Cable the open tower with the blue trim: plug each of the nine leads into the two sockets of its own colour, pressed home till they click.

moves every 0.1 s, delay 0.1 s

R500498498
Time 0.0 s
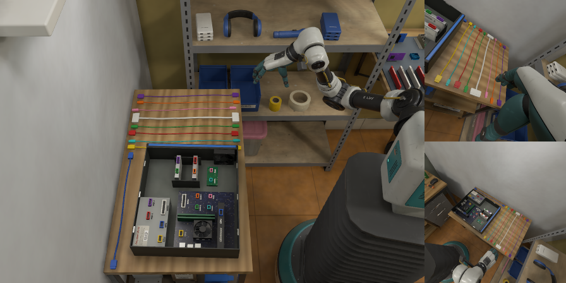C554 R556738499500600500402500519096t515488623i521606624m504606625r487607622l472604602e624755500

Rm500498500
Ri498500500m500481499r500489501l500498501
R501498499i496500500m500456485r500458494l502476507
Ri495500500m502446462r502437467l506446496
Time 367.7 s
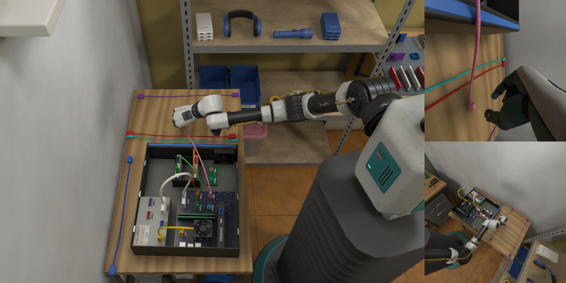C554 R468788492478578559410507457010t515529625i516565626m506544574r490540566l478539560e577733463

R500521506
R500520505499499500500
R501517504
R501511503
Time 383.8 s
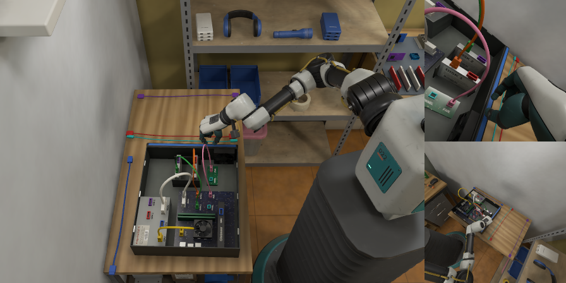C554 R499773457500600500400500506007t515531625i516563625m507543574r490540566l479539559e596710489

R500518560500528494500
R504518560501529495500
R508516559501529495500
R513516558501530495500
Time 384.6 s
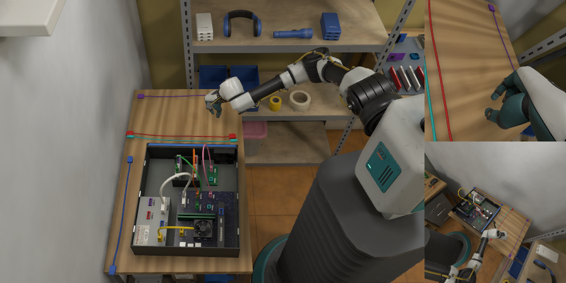C554 R504787505512599496435511575007t515531625i516563625m507543574r490540566l479539559e592708489

R528508549503529498500
R531508547503529498500
R531505540503527498500
R530503534503524498500
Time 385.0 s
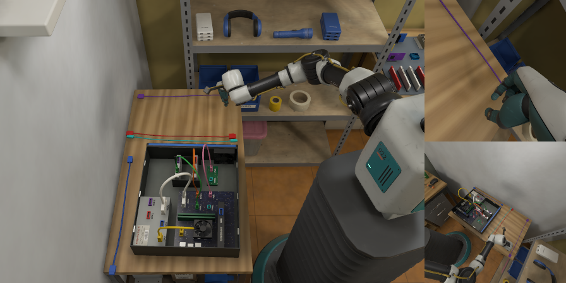C554 R515791526512599493472510595007t515531625i516563625m507543574r490540566l479539559e591710488

R524502526503519499500
R518500517502513499500
R510499508501507499500
hold
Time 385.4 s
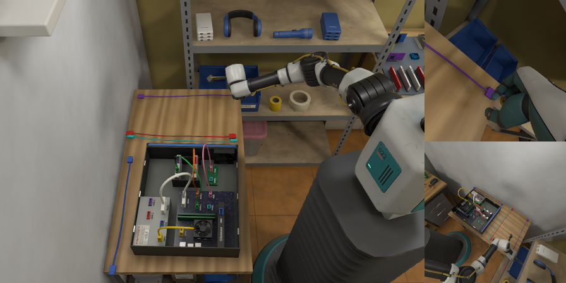C554 R525793538512599493499508600007t515531625i516563625m507543574r490540566l479539559e590711487

hold
R500497498501500500500
hold
hold
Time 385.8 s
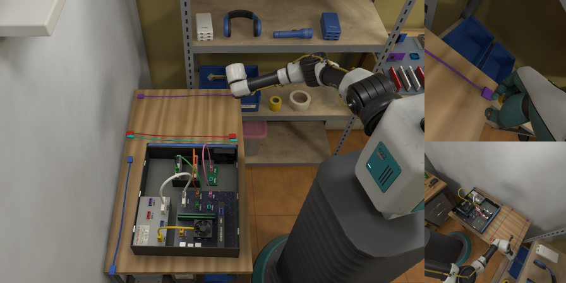C554 R526793539512599493502507600007t515531625i516563625m507543574r490540566l479539559e590711487

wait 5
B500499503
B499495513
R500497499 B497490527
B495484541
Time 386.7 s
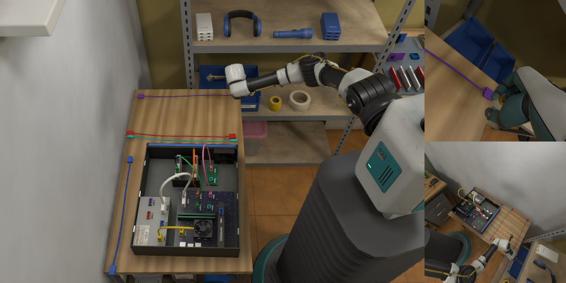C554 R524792538512599493500507600007t515531625i516563625m507543574r490540566l479539559e589711487

B494479553
B494475563
B494472571
B493470576
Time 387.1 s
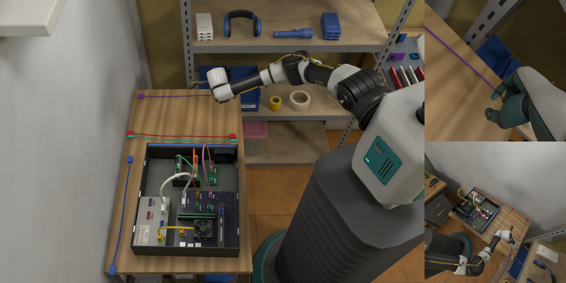C554 R501792531513599495486507599007t515531625i516563625m507543574r490540566l479539559e572711490

B493469578
B493469578
B493471574
B494474568
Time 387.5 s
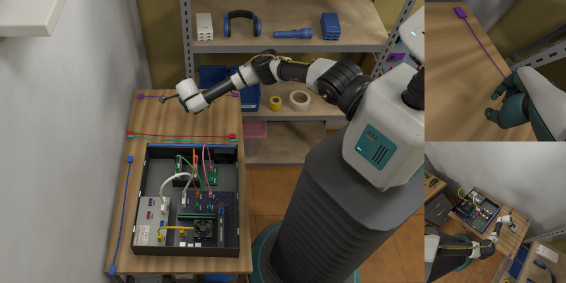C554 R467793513514599498465507593007t515531625i516563625m507543574r490540566l479539559e546711489

B495478558
B495482547
B496487535
B498492520
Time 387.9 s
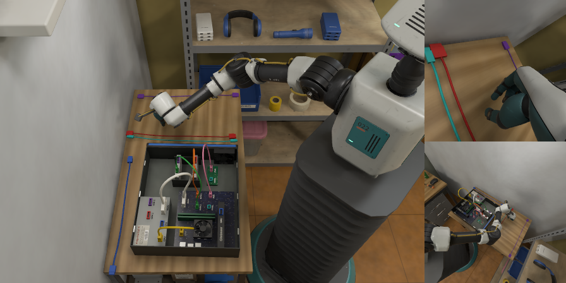C554 R444793494514599501449507586007t515531625i516563625m507543574r490540566l479539559e527711485

hold
hold
hold
hold
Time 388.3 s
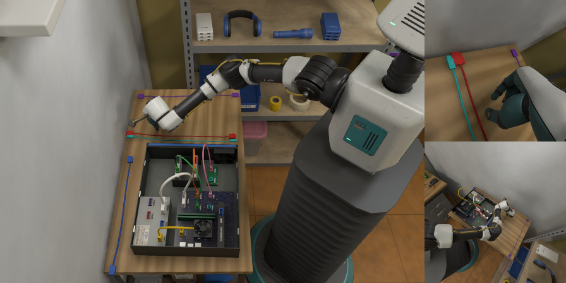C554 R440793490514599501446507584007t515531625i516563625m507543574r490540566l479539559e523711484

hold
hold
hold
hold
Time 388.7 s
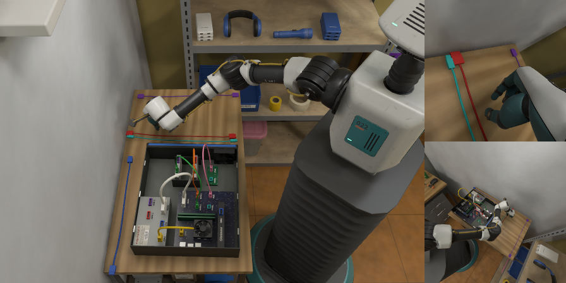C554 R441793490514599501446507584007t515531625i516563625m507543574r490540566l479539559e523711483

hold
R506497496500504500500
R511498493499508500500
R518497489499513499500
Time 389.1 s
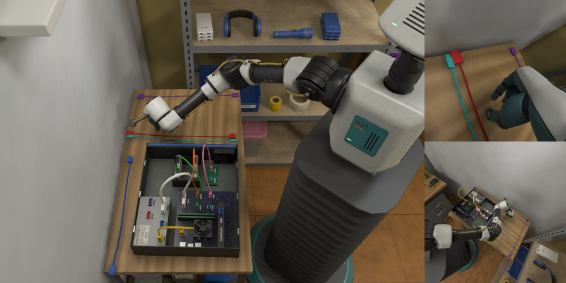C554 R442793489514599500449507586007t515531625i516563625m507543574r490540566l479539559e523711483

R524497487500517498500
R531495484501522498500
R535493484502524498500
R535491486504522498500
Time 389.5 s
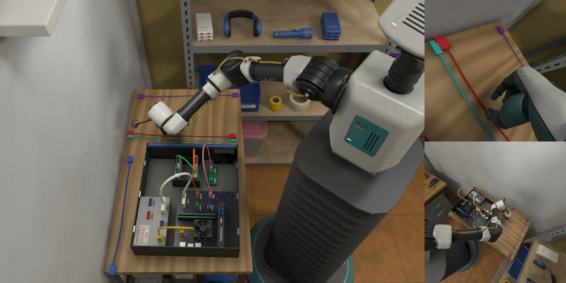C554 R452792484515599497473507596007t515531625i516563625m507543574r490540566l479539559e523709485

R532491488505520498500
R526492491505515498500
R519493493504510498500
R511495497502505498500
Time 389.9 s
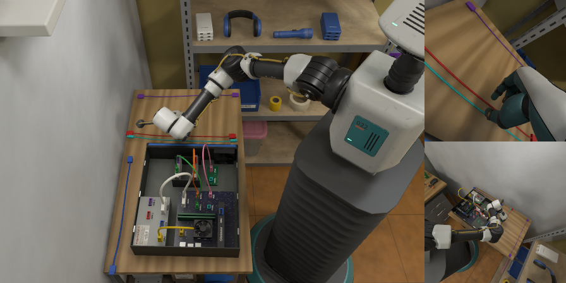C554 R464789480516599499498501600007t515531625i516563625m507543574r490540566l479539559e523706487

R504496499501502499500
hold
R501498499
R501500499
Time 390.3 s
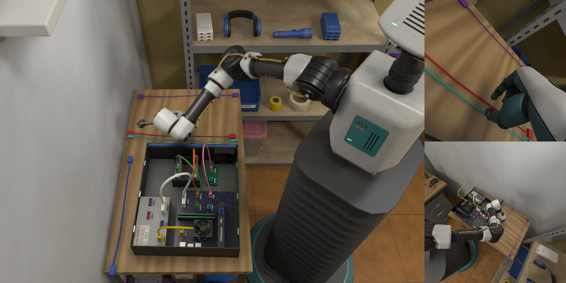C554 R465789480517599500501500600007t515531625i516563625m507543574r490540566l479539559e523706487

R501509498
R500519496499500500500
R501524496
R501522497
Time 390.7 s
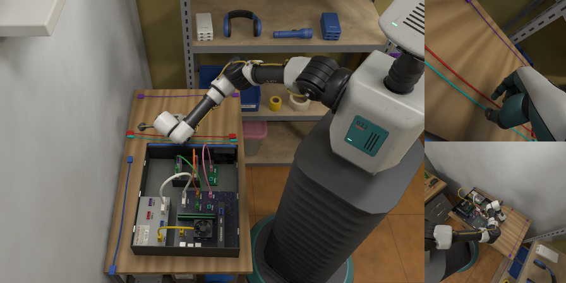C554 R465794479518598499501501600007t515531625i516563625m507543574r490540566l479539559e526713485

R501516498
R501509498
R501504499
R501501501
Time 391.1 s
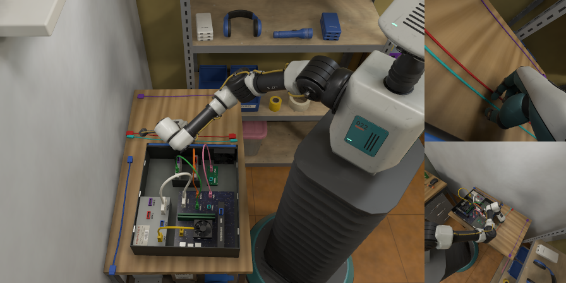C554 R465801478518598499501501600007t515531625i516563625m507543574r490540566l479539559e529722479

R501500508
R501500516
R502500525
R502500532t501502499
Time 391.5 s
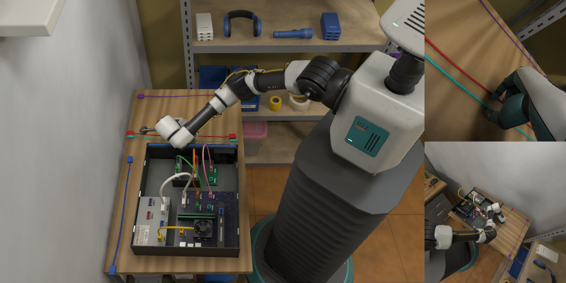C554 R465801482517599499501501600008t514529625i516562625m507543574r490540566l479539559e529721480

R503500536t501503499
R503500537t501504499
R503499538
R503499538t501508498i500496499m500500499r500500499l500500499
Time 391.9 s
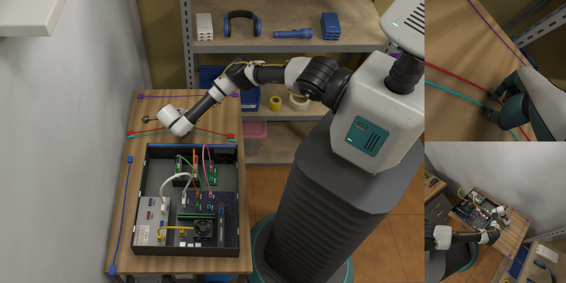C554 R465801496517598499501501600006t514530624i516560625m507543574r490540566l479539559e528714486

R503500537t502513496i501491497m500500497r500500497l500500497
R503499537t502514496i502489497l501500497
R502498535t502508498i501496499m500500497r500500497
R502498532501500500500t500490503i498513504m500500502r500500502l500500502
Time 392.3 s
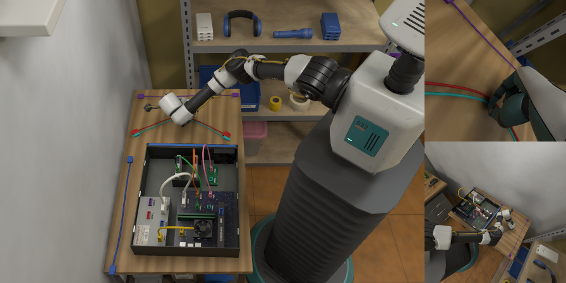C554 R466801512517598499501501600000t515540622i517551622m507543571r490540563l479539557e528710489

R502498526t499488503i497515504r500500502l500500502
R503499520t500488503i497516504r500500502
R503500513i498511502m500500502r500500501l500500502
R503499505
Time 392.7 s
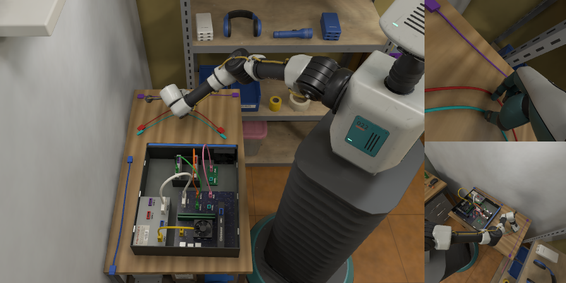C554 R465801522517598499501501600013t514525625i515563626m507543573r490540565l479539558e527709489

R504494500t501504500l500500501
R505487497t501506499
R506480495t501506499i500498500
R507476494t500504499i501494499
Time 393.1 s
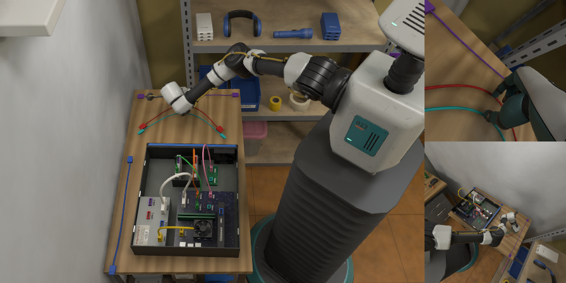C554 R466799523517598499501501600013t515528625i514569627m507543574r490540566l478539560e527705491

R507481494i501494499
R505489495
hold
Ri500499500
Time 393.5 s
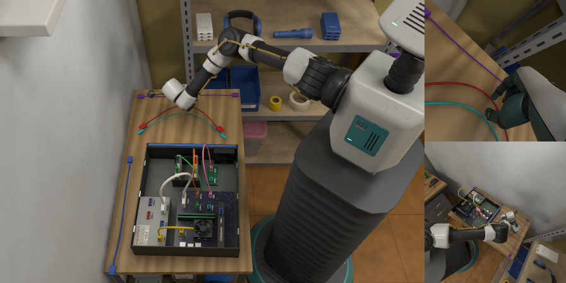C554 R468794521517599500501500600007t515531625i515563626m507543574r490540566l478539560e521689493

hold
hold
hold
R503495498
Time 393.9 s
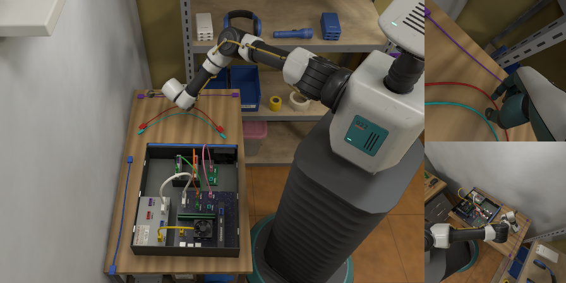C554 R468794521517598499501500600007t515531625i515563626m507543574r490540566l478539560e521689493

hold
R502495498
hold
hold
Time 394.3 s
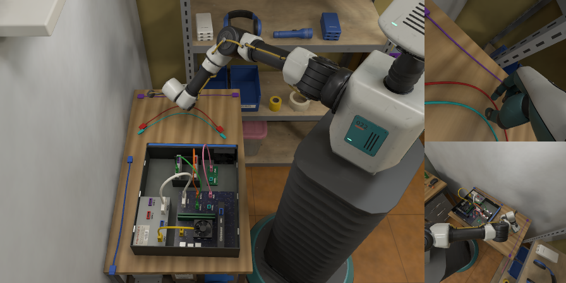C554 R468793521517598500501500600007t515531625i515562626m507543574r490540566l478539560e520688493

R511497502500504498500t500497500i500503500
R522499504500508495500
R535501506500512491500t500497500
R545503506499515487500
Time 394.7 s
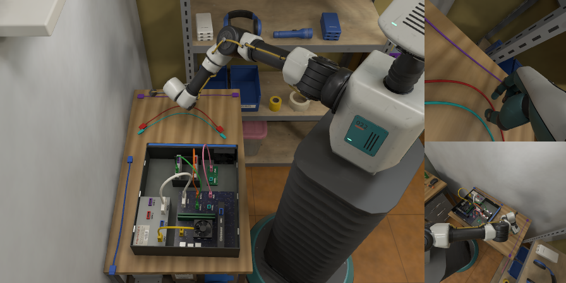C554 R474794522522598498508500600010t515529625i515565626m507543574r490540566l478539560e520688493

R555503504498518484500
R560502500497520482500
R562499495495520481500
R562498489494520480500
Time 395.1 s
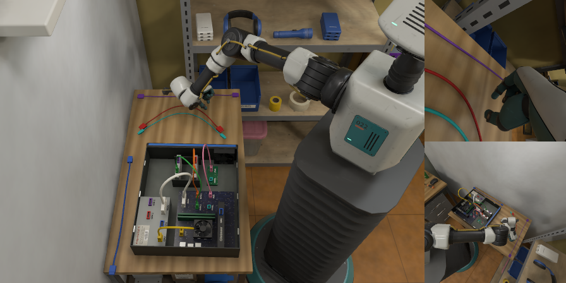C554 R497796524541590487534499594011t515528625i515565626m507543574r490540566l478539560e524691495

R558495484493520480500
R555493479491519480500
R547491477490517482500
R540490478490515483500
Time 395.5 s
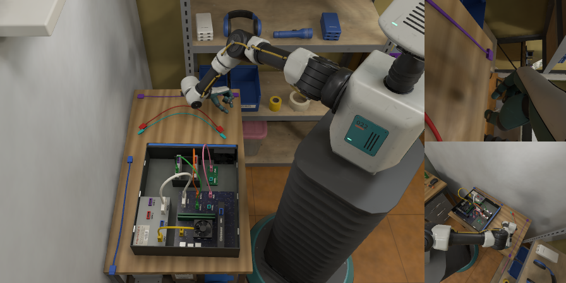C554 R520795517557574464557496582012t515528625i515565626m507543574r490540566l478539560e528695497

R529490481492511487500
R521492485494508491500
R511494491497504495500
hold
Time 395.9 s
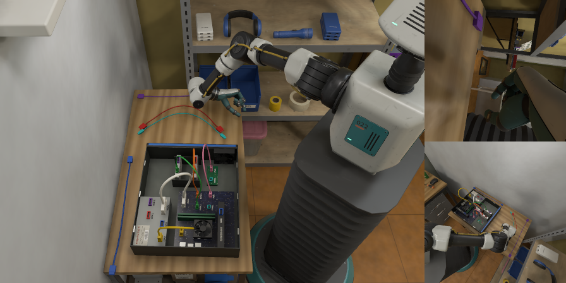C554 R532792510562559448568493573012t515528625i515565626m507543574r490540566l478539560e531698498

hold
R500497499500500500500
hold
B500500501
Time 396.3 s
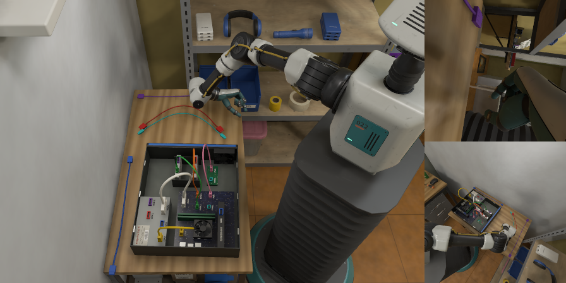C554 R532791510562558447568493573012t515528625i515565626m507543574r490540566l478539560e532698498

R501498498 B495497510
B488491525
B481485541
B476482550
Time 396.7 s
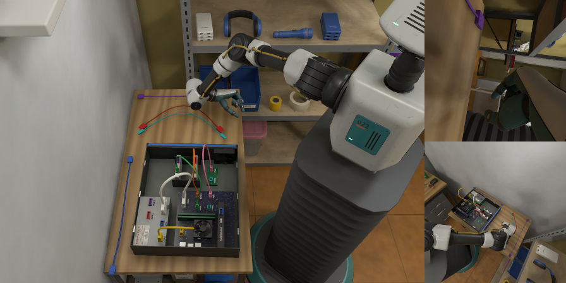C554 R528791509564558450565493576012t515528625i515565626m507543574r490540566l478539560e529699498

B475482551
B479484545
B486489532
hold
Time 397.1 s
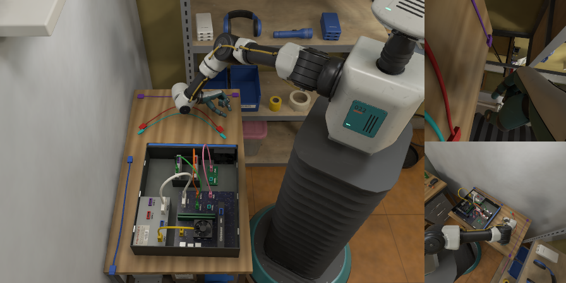C554 R514792510571558459554494584012t515528625i515565626m507543574r490540566l478539560e518699498

hold
hold
hold
hold
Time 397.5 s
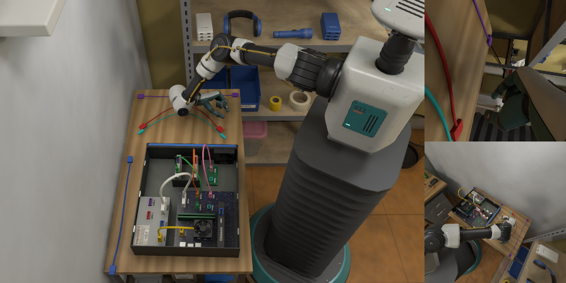C554 R513791508571558461553493585012t515528625i515565626m507543574r490540566l478539560e515698497

hold
hold
hold
hold
